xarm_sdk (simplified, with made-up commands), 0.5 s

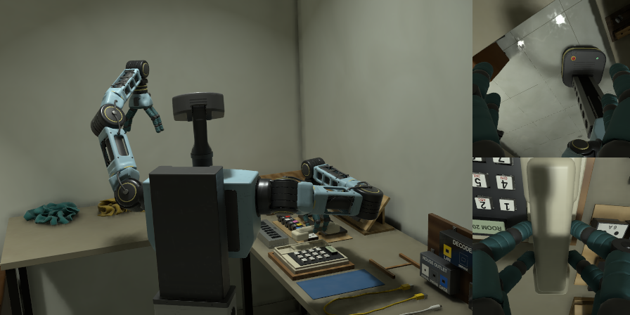R 455 -289 103, 1 -2 -100, 82 58 0, 32, tips 18 -24 130, 19 24 131, -19 24 131, -19 -24 130. L 470 346 470, 0 0 -100, 0 -100 0, 112, tips 19 66 131, 19 -66 131, -19 -66 131, -19 66 131. Base. Camera -1552 -482 836, 95 22 -22, 22 -97 -6
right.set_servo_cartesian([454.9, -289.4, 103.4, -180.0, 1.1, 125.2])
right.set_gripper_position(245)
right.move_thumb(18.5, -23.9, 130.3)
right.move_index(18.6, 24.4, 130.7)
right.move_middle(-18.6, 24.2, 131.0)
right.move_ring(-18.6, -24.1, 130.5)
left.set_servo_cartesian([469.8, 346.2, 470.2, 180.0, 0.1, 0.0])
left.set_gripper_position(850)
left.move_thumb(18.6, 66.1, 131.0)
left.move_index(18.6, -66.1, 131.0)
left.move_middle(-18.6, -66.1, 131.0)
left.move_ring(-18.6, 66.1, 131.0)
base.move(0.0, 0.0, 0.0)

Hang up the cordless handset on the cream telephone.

right.set_servo_cartesian([429.6, -238.3, 82.8, -179.9, 0.3, 120.2])
right.set_gripper_position(131)
right.move_thumb(18.5, -9.8, 125.9)
right.move_index(18.6, 1.5, 122.1)
right.move_middle(-18.6, 1.2, 122.5)
right.move_ring(-18.6, -2.1, 122.1)
left.set_servo_cartesian([469.9, 346.6, 470.0, 179.9, 0.0, 0.0])
base.move(-0.1, 0.0, 0.0)
